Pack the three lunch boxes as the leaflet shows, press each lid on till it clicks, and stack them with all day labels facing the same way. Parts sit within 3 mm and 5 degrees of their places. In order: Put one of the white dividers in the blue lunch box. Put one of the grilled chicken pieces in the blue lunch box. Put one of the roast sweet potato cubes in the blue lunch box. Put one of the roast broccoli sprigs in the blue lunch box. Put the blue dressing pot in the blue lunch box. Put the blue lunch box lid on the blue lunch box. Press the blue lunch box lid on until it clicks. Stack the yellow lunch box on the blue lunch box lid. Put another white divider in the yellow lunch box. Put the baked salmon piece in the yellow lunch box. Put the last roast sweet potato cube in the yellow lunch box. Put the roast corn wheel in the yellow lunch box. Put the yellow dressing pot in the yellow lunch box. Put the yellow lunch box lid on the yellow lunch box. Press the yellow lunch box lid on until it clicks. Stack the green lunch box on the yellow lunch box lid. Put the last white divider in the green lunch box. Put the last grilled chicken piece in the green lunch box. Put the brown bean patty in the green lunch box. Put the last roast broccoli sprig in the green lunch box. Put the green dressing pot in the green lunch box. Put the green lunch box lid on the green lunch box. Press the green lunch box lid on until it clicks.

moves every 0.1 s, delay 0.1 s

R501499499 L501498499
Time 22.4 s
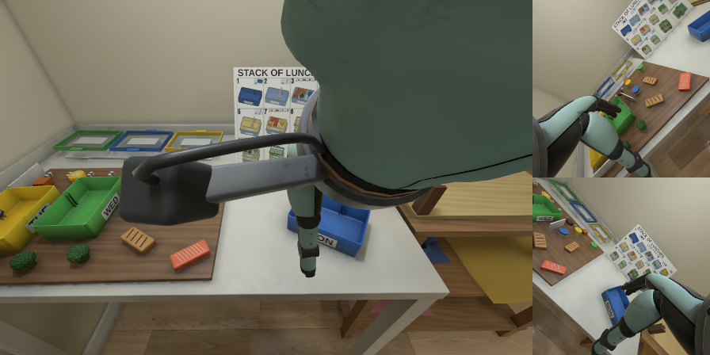C539 R508546284500600500500500600081t513490603i518589604m503590605e583501266 L413555283500600500500500400081t513510603i518411604m503410605e364546214 E500520

R501498499 L501499499
R501495498
R501491498e500491495 L501499499e500494497
R501488498501500500500e501486493 Le500489494
R501486497e501484494 Le499487492
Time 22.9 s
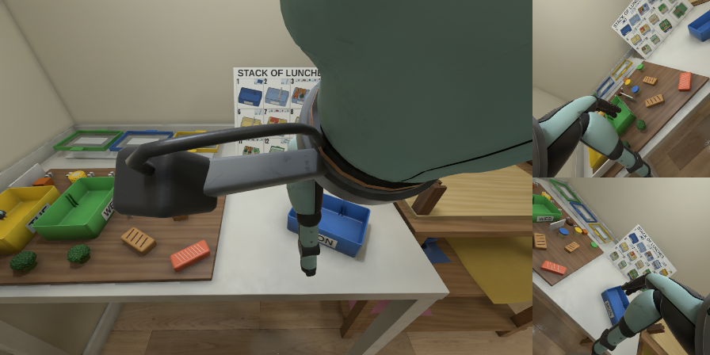C539 R508545285500600500500500600081t513490603i518589604m503590605e583500265 L413556283500600500500500400081t513510603i518411604m503410605e364546214 E500520

R501486497e500484495 L501500498e499486492
R501483499e501481494 Le499483491
R501482500e501480493 Le500482491
R501480499e500479492 Le500480491
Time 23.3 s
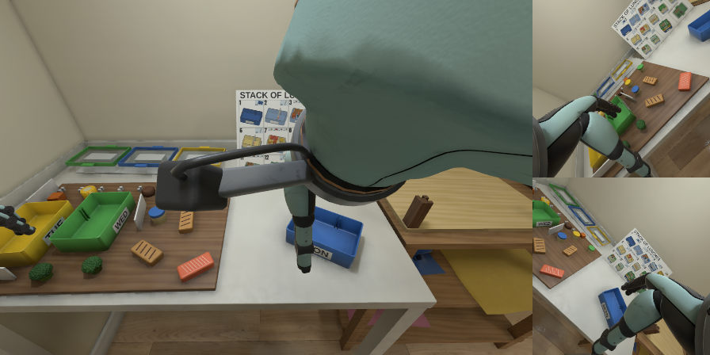C536 R508549290500600501500499600081t513490603i518589604m503590605e583502268 L413566289500600500500500400081t513510603i518411604m503410605e364550217 E500520

R501479499e500479492 Le500479491
R501478499e501479492 Le500479492
R502478499e501479493 Le500479493
R502479499e500478493 L501498498e500476493
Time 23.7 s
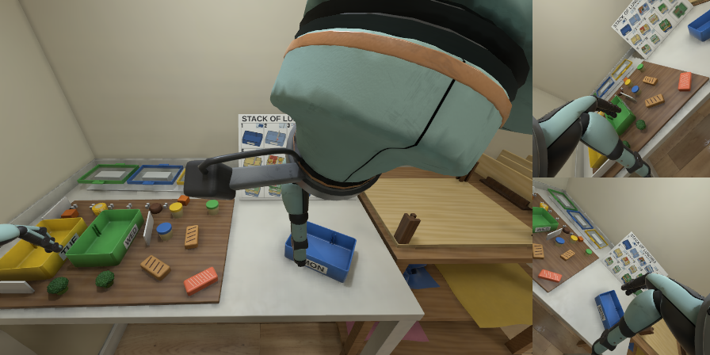C533 R508551297500600500500500600081t513490603i518589604m503590605e583503271 L413577296500600500500500400081t513510603i518411604m503410605e364552219 E500520

R501479500e500478493 Le500473493
R501480500e499479494 Le501474495
R501481500e500480494 L501498499e501473496
R501483499e500481495 Le501472497
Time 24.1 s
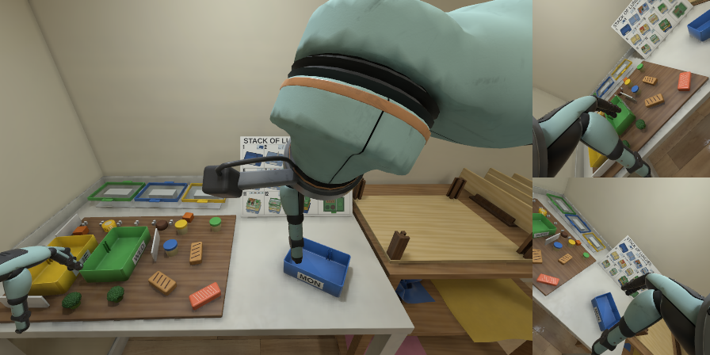C530 R508554304500600500500500600081t513490603i518589604m503590605e583505274 L413589303500600500499500400081t513510603i518411604m503410605e364554224 E500520

R501485499e499482496 Le501472498
R501486500e499485496 L501497499e502475499
R501489500e500489497 Le501481500
R502492500e500493498 Le501487500
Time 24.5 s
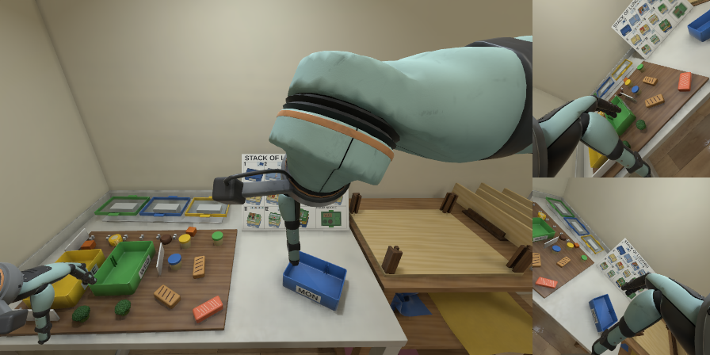C528 R508557310500600500500500600081t513490603i518589604m503590605e582507277 L413599308500600500499500400081t513510603i518411604m503410605e365551228 E500520

R502494500e500495499 L501497499
Re500498500
hold
hold
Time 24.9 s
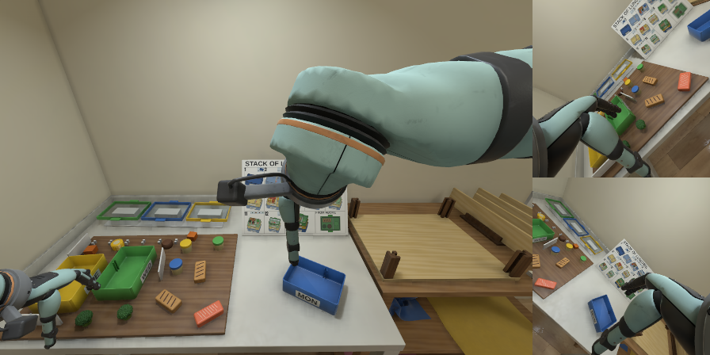C527 R508558312500600500501500600081t513490603i518589604m503590605e583508278 L413602310500600500499500400081t513510603i518411604m503410605e365550229 E500520

hold
R503495500499502502500
R506493500499505503500
R509491501499507504500
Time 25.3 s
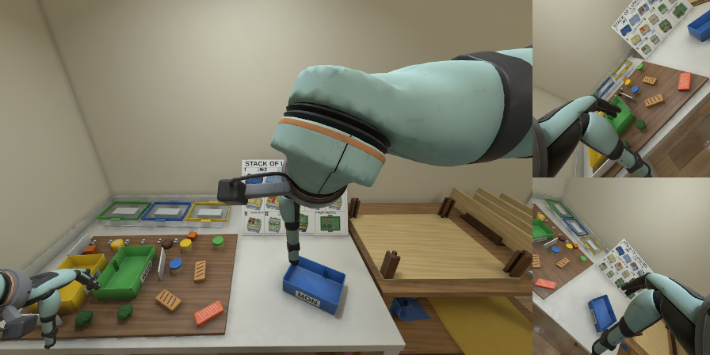C527 R509558312499600500502500600081t513490603i518589604m503590605e583508278 L413602310500600500499500400081t513510603i518411604m503410605e365550229 E500520

R512489501498508504500
R516486502497511506500
R519483503497514508500
R521482502496516509500
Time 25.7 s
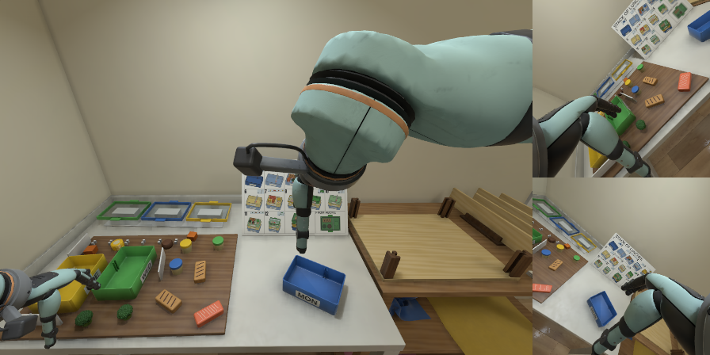C527 R513554313492600497515504599081t513490603i518589604m503590605e587508276 L413602310500600500499500400081t513510603i518411604m503410605e365550229 E500520

R521481501496516509500
R521481501496515510500
R521482500496515510500
R522483499496515509500
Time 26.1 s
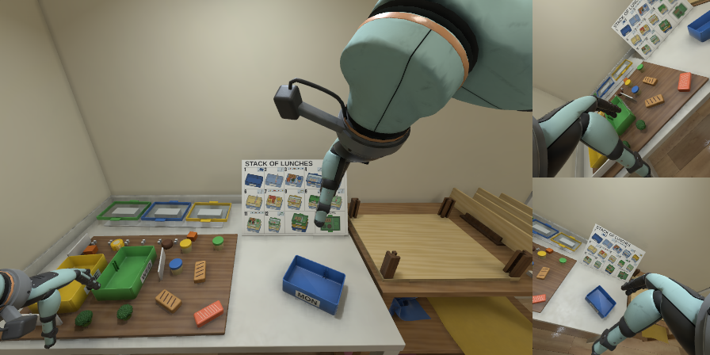C527 R521546314476597495536514592081t513490603i518589604m503590605e594508271 L413602310500600500499500400081t513510603i518411604m503410605e365550229 E500520

R522483497495515510500
R522483496495515510500
R522483496495514510500
R521483495495514511500
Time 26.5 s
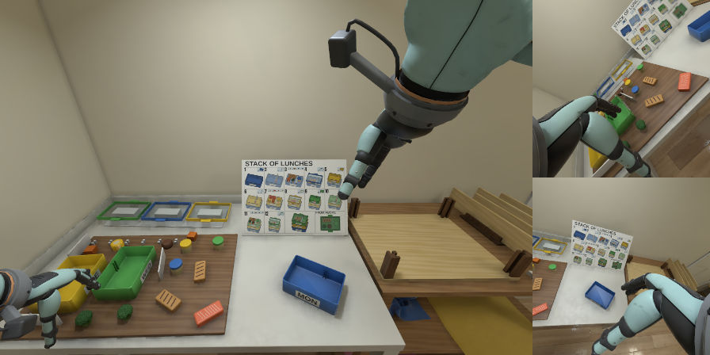C527 R530539314460592496553527580081t513490603i518589604m503590605e601510266 L413602310500600500499500400081t513510603i518411604m503410605e365550229 E500520

R521483494494514511500
R522483493494514511500
R522483493494513511500
R522483492494513511500
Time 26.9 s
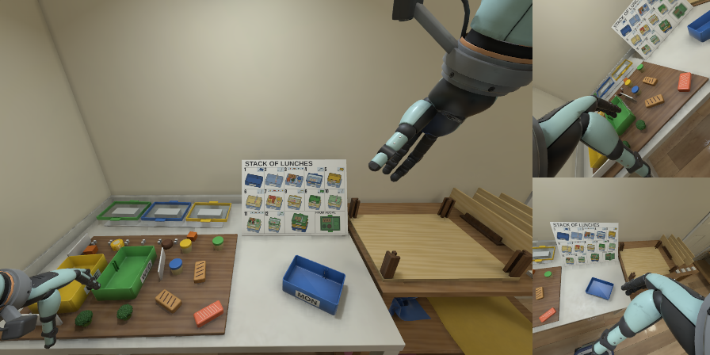C527 R538532312444583498563543565081t513490603i518589604m503590605e608512260 L413602310500600500499500400081t513510603i518411604m503410605e365550229 E500520

R522484491494513512500
R522484490494512512500
R522484489494512512500
R522484487493512512500
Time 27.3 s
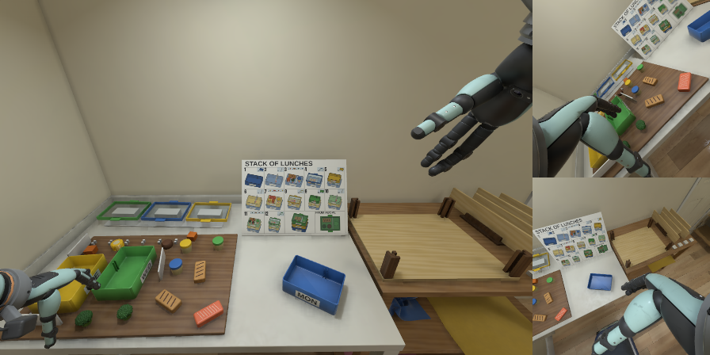C527 R547525308430572504564560548081t513490603i518589604m503590605e613515254 L413602310500600500499500400081t513510603i518411604m503410605e365550229 E500520

R523485487493511513500
R522485486493511513500
R522485485493511513500
R523485484493510514500
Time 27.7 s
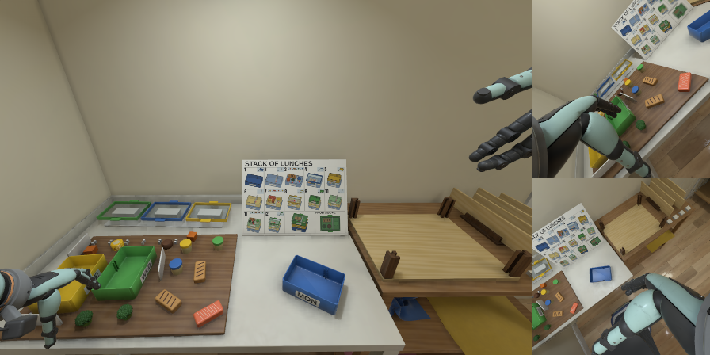C527 R557518303419557511558576530081t513490603i518589604m503590605e619519247 L413602310500600500499500400081t513510603i518411604m503410605e365550229 E500520

R523485483493509514500
R523486482493509514500
R523486481493509515500
R524487479492508515500
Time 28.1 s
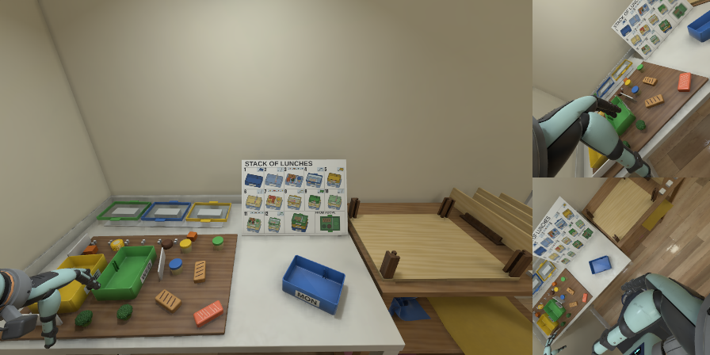C527 R566511297410540519543589513081t513490603i518589604m503590605e623524240 L413602310500600500499500400081t513510603i518411604m503410605e365550230 E500520

R524487478492507515500
R524487477493506515500
R524488476493506515500
R525489475493506516500
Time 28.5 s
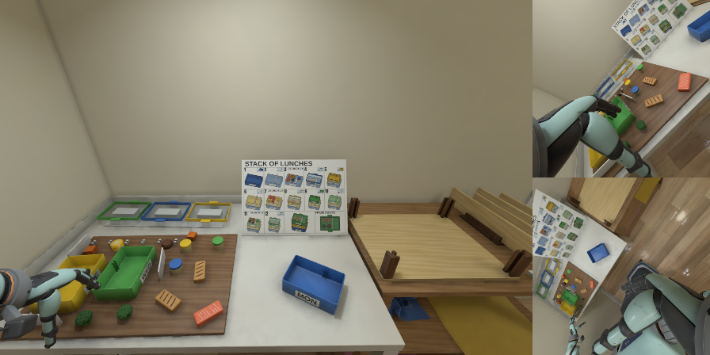C527 R577505288406521526521598499081t513490603i518589604m503590605e627530232 L413602310500600500499500400081t513510603i518411604m503410605e365550230 E500520

R525489473493505516500
R525490471493504516500
R526491470493503517500e504518483
R527492468493502517500e503520483
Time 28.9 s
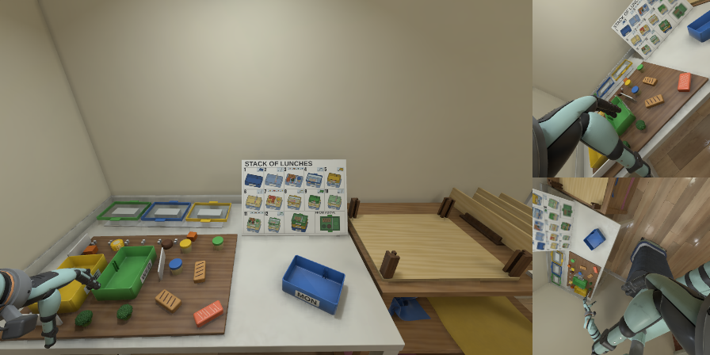C527 R588501277406500533496599488081t513490603i518589604m503590605e629536223 L413602310500600500499500400081t513510603i518411604m503410605e365550230 E500520

R527493466494502517500e502519482
R527495465494501517500e501520481
R526497463494500517500e501519483
R524498464495500516500
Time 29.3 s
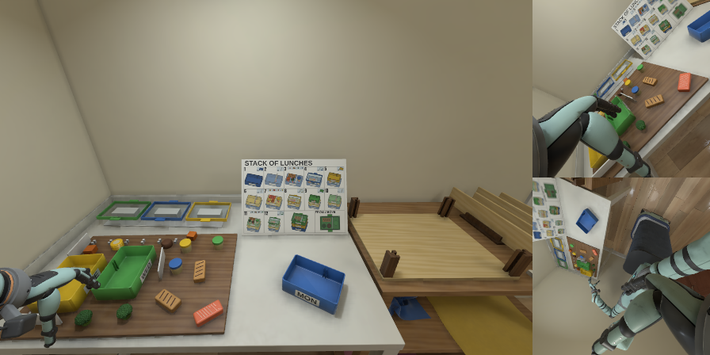C527 R600497262410479537470593479081t513490603i518589604m503590605e630545215 L413601310500600500499500400081t513510603i518411604m503410605e365550230 E500520

R520499468497499514500
R515500476498499510500
R510500483498499506500
R506499488499499504500
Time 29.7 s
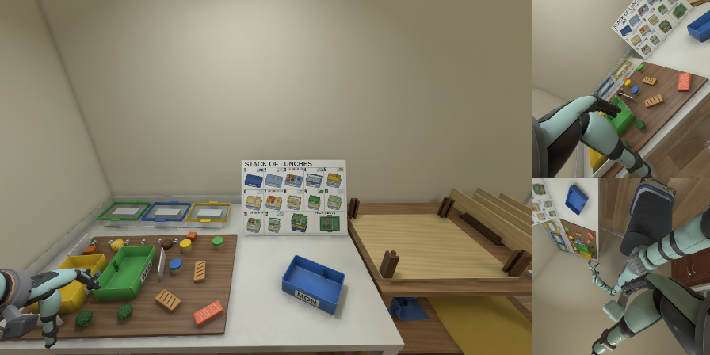C527 R610497249416463539451583474081t513490603i518589604m503590605e629552209 L413602310500600500499500400081t513510603i518411604m503410605e365550230 E500520

R503499491500499503500
R501499495500499502500
R500499498
hold
